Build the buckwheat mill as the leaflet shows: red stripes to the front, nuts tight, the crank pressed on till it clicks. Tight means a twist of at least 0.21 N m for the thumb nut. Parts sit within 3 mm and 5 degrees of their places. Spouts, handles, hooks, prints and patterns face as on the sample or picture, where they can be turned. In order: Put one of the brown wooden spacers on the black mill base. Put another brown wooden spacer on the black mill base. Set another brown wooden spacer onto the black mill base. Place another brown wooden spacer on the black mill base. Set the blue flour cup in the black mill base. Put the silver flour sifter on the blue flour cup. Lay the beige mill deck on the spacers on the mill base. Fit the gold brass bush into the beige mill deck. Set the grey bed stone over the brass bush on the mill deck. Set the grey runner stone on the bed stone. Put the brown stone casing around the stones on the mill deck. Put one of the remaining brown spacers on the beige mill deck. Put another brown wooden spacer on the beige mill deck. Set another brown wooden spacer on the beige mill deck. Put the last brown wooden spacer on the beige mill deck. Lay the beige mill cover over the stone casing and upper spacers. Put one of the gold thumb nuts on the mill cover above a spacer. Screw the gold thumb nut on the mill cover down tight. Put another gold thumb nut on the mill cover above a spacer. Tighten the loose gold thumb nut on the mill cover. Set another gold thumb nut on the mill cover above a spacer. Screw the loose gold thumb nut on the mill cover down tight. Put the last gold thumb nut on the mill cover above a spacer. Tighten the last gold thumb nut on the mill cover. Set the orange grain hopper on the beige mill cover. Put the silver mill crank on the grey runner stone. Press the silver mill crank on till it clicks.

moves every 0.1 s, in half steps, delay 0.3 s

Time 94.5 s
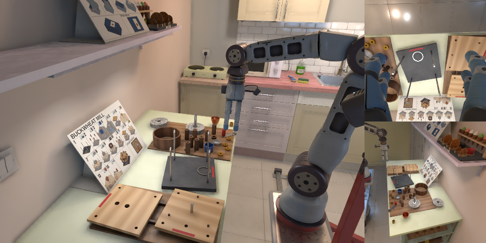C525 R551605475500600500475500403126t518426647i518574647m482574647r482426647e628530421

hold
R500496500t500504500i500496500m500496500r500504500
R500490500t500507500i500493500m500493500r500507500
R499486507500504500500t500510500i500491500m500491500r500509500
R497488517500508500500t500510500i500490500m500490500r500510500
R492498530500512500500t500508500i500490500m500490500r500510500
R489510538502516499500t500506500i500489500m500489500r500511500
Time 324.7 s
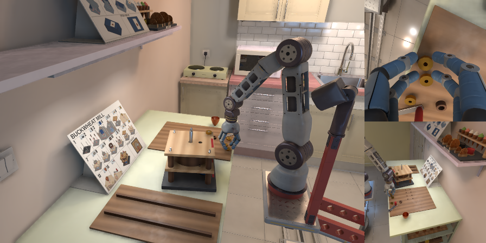C525 R566677546500600500401500485023t519481647i518519646m482518646r482481647e610544501

R500514500t500505500i500495500m500495500r500505500
R500508500t500505500r500505500
Rt500505500i500495500m500495500r500505500
Rt500505500i500495500m500495500r500505500
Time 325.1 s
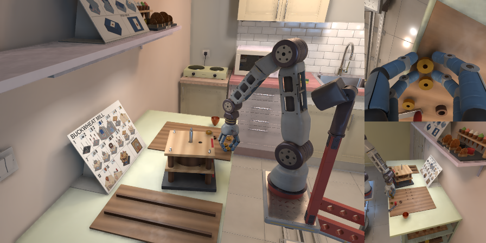C525 R565681546500600500401500484022t519481647i518519646m482518646r482481647e607545504

R500500500t500505500i500495500m500495500r500505500
Rt500505500i500495500m500495500r500505500
R500498500t500503500i500500499m500495500r500500499
Rt500502499i500497499m500497499r500503499
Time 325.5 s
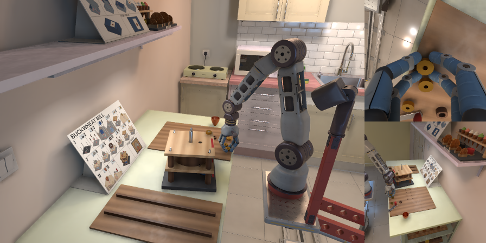C525 R565682547500600500401500484010t519488647i518513647m482513647r482487647e607545504

R500500500t500506497i500490496m500492496r500510496
Rt500511495i500483494m500486493r500517494
R500498500t500511495i500483493m500484493r500517493
R500486500
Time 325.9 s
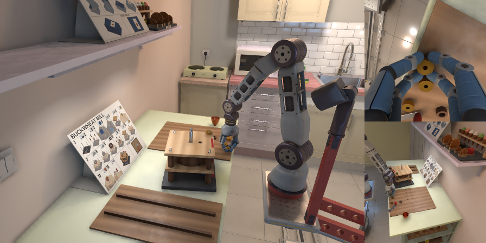C525 R565682546500600500401500484005t519491647i518512646m482509647r482488647e607545504

R499472498500498500500t499510495
R497450499500492500500m500487493
R492432497500480500500
R473414489500458500500
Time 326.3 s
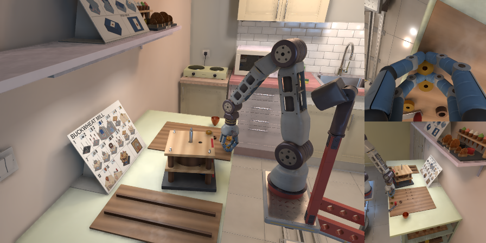C525 R565681546500600500401500484000t519494646i518507645m482505645r482495645e607545504

R449404480500434500500
R427408470499414498500
R412420464499404498500
R404434459498398501500
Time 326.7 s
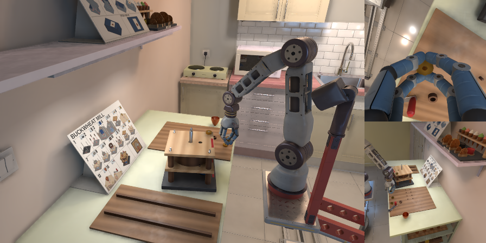C525 R563668546500600500405500469000t519494645i518506645m482504645r482495645e614543496

R402440460498394501500
R402444460498392501500
R402448460498392501500
R399450459498394501500
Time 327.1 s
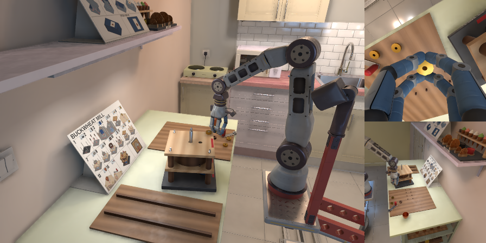C525 R546651538501600500443501418000t519494645i518506645m482504645r482495645e615542492

R396452458498394501500
R393452455498396501500
R393456455499400503500
R390466454501410502500
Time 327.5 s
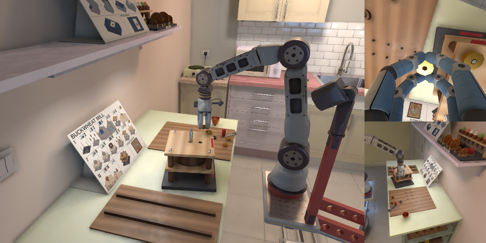C525 R526640530501600500516500401000t519494645i518506645m482504645r482495645e606544494

R396478456500424500500
R420506467500450500500
R454526482498474501500
R481524493
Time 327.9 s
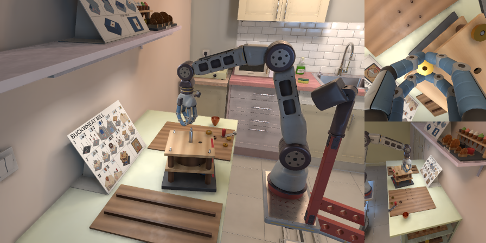C525 R504631520501600500576500435000t519494645i518506645m482504645r482495645e593547495

R493512499499498503500
hold
hold
R502500499
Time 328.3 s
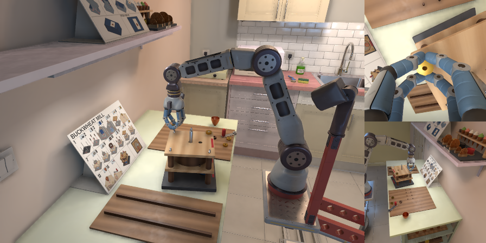C525 R492634516501600500589499455000t519494645i518506645m482504645r482495645e582551495

R502504499
R502508499
R502510499
R502512499
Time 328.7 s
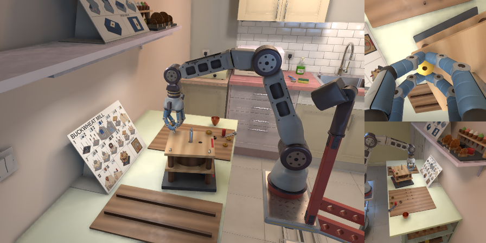C525 R492634515500600500589500455000t519494645i518506645m482504645r482495645e583551495

R500512500
R500512500
R500510500
R500510500
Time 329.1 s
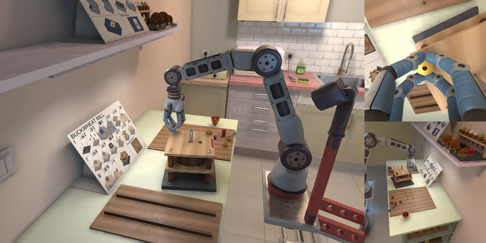C525 R492636515500600500589500455000t519494645i518506645m482504645r482495645e583551495

R500506500
hold
hold
R498500501500550500500t499510496i500485493m500486493r500514493
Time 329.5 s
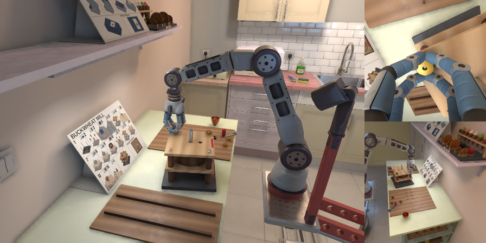C525 R492639515500600500589500455000t519494645i518506645m482504645r482495645e582551495

R498502501500600500500t499511495i500483492m500485492r500515492
R500502500500624500500r500516492
R500500500500626500500t499511495m500484492
R500500500500628500500
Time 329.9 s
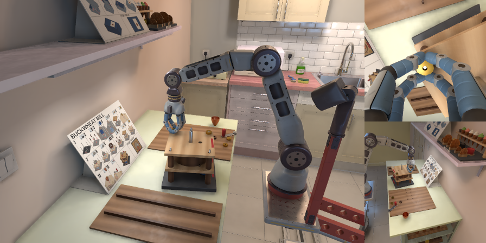C525 R493639515500600500584500445000t519495645i518507645m482504645r482495645e582551495

R500500500500628500500
R500500500500628500500
R500500500500626500500
R500500500500626500500
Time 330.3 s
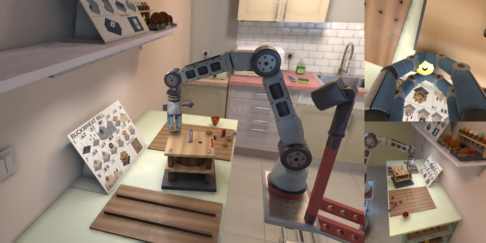C525 R492639515500600500511500401000t519495646i518506645m482504645r482496645e582551495

R500500500500628500500
R502500499500628500500
R502500499500628500500
R502500499500628500500t499512494i500483491
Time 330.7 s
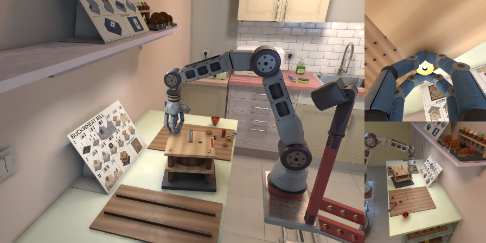C525 R492639515501600500430500429000t519495646i518506645m482504645r482496645e582551495

R500500500500628500500
R500500500500626500500
R499500498500626500500
R501500497500628500500
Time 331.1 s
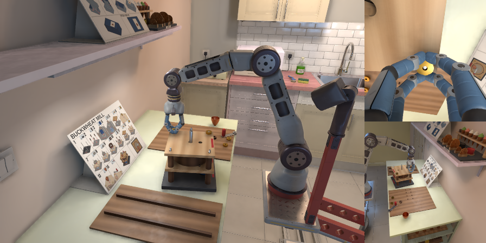C525 R492639516501600500401501511000t519495646i518506645m482504645r482496645e582551495

R499500498500628500500
R499500498500628500500
R499500498502628499500
R499500498502628499500
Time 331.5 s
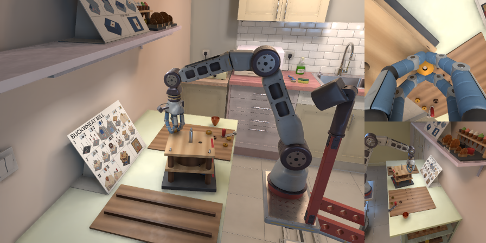C525 R493639516501600499446501584000t520496645i518506645m482504645r482496645e582551495

R499500498500626500500
R499500498500626500500
R497500499500628500500
R498500501502628499500t499505497i500489495m500490495r500509495
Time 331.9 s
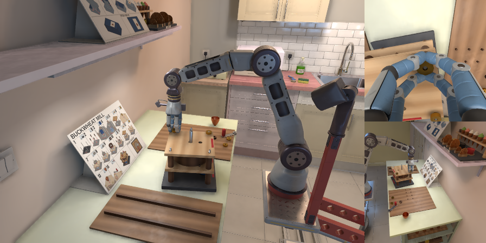C525 R493639515501600500533500595000t520496645i518506645m482504645r482496645e582551495

R500500500500620500500t499495499i500502499m500503499r500497499
R500500500500578500500t499488501i500510501m500512501r500488501
Rt499488501i500511501m500513501r500487502
Rt499489502i500512502m500513502r500487502
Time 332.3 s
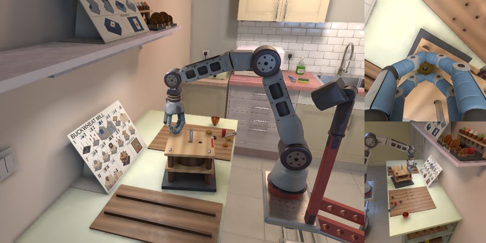C525 R493639515501600500594500534000t520496646i518506645m482504645r482496645e582551495

R500500500500500500500t500496500m500506501r500493501
Rt499500500i500502500m500501500r500498500
R498500501500492500500t500502500i500499500m500499500r500501500
R498500501500450500500
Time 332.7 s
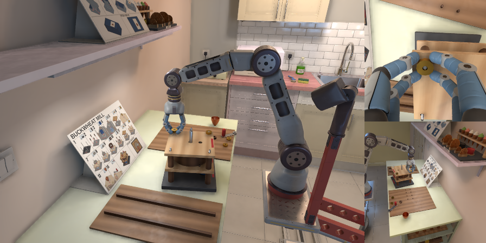C525 R493639515500600499600500500019t519482647i518517646m482517646r482483646e582551495

R498500501500404500500
R498500501500378500500r500501500
R498500501500374500500
R500500500500374500500
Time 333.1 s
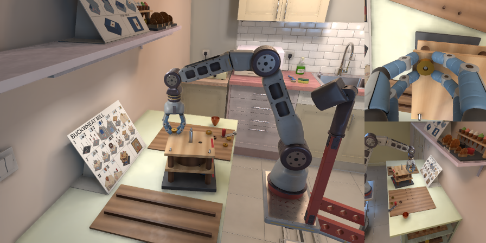C525 R492639515501600499599500513020t518483647i518518647m482518647r482482647e582551495

R500500500500374500500
R500500500500372500500
R500500500498372501500
R500500500498372501500
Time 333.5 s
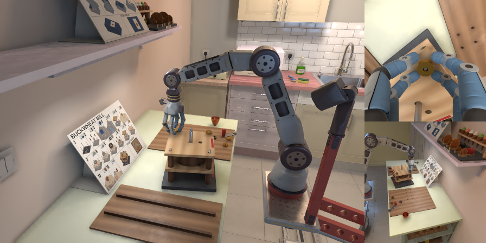C525 R492639516501600500554500584019t518483647i518518647m482518647r482482646e581552495

R500500500500374500500
R500500500500374500500
R500500500500372500500
R500500500500372500500
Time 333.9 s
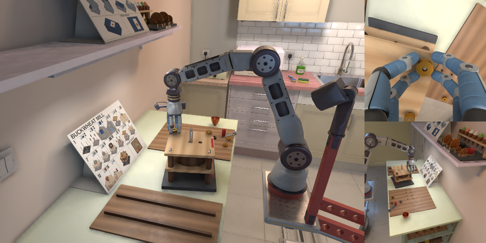C525 R492639516500600500468501595019t518483647i518518647m482518647r482483646e581551495

R500500500500374500500
R500500500500374500500
R500500500500372500500
R500500500500372500500
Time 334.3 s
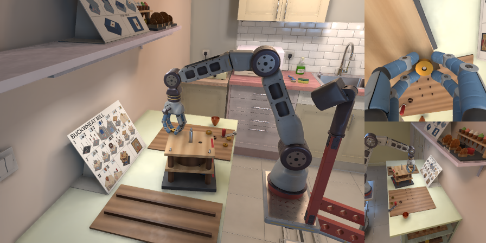C525 R492639516500600500406500534019t518483647i518518647m482518647r482483646e582551495

R500500500500372500500
R500500500499374498500
R500500500499374498500
R500500500500374500500
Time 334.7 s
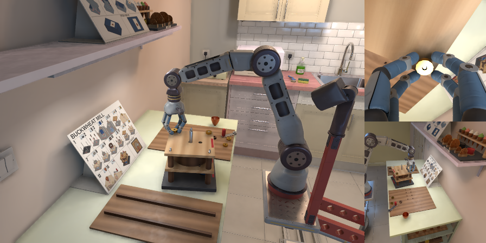C525 R492639516500600500414500448019t518483647i518518647m482518647r482483646e582551495

R500500500500372500500
R500500500500372500500
R500500500500372500500t500502500i500498500m500498500r500501500
R500498500498374501500t500505500i500495500m500495500r500505500
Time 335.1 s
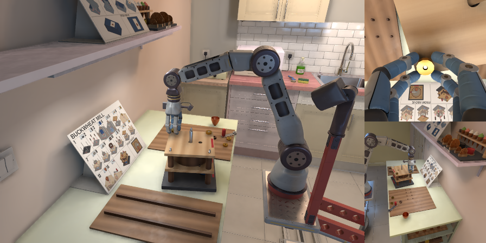C525 R492639516501600500486500401019t518483647i518518647m482518647r482483646e581552495

R500500500500382500500t500505500
R500502500500422500500t500505500i500495500m500495500r500505500
Rt500505500i500495500m500495500r500505500
R500500500500494500500t500505500i500495500m500501500r500505500
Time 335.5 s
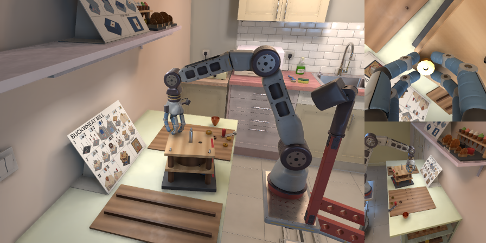C525 R492639516500600500569499428016t518485647i518516647m482516647r482484647e582551495

Rt500500499i500500499r500505500
Rt500499499i500500499r500505500
R500500500500510500500t500504499i500495499m500496499r500503499
R500500500500550500500t500510497i500487496m500488496r500510495
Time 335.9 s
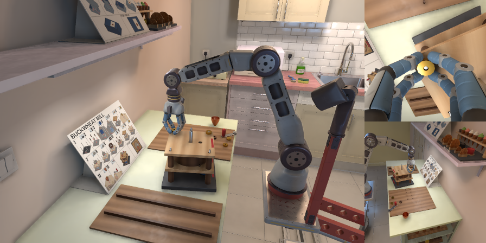C525 R492639516501600500589499455006t518490647i518512647m482512647r482490647e582551495

R500500500500596500500i500486495m500487495r500511494
R500500500500620500500t500510496i500486494m500487495r500511494
R500498500500626500500t500509496i500487494m500488495r500511495
R500498500500628500500t500510495i500485493m500487494r500513494
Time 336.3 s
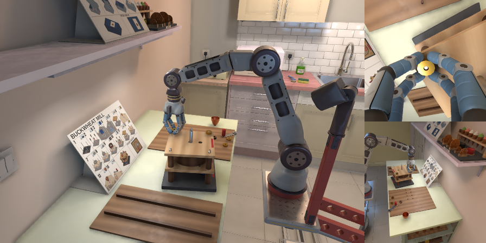C525 R492639516501600500583499444003t519491647i518510647m482511646r482493646e581551495

R497498499500628500500t499511495i500483492m500485493r500515493
R497498499500628500500t499511495i500483491m500484492r500517491
R498498501500628500500i500483491m500484492
R498498501500628500500r500517491
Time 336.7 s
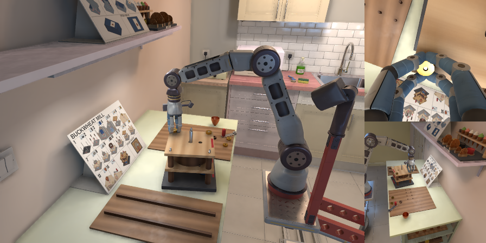C525 R492639516501600500511500401000t519496645i518506646m482508645r482495645e582551495

R498498501500626500500i500483491
R498496501500626500500
R498496501502628499500
R498496501502628499500
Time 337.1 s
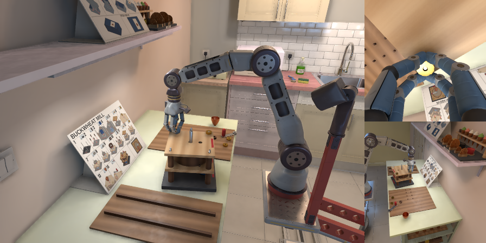C525 R492639515501600499429500429000t519497645i518505645m482505644r482496645e582551495

R498496501501628502500
R498496501501628502500
R498496501500628500500
R498496501500626500500
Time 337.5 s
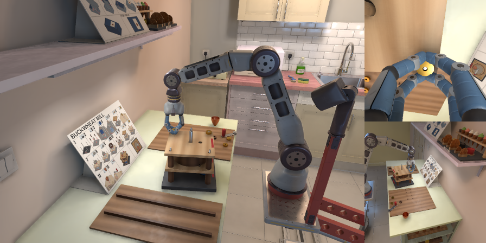C525 R492639515501600500401501511000t519496645i518505645m482505644r482495645e581552495

R498496501502626499500
R498496501503628501500
R498496501501628502500
R498496501501628502500
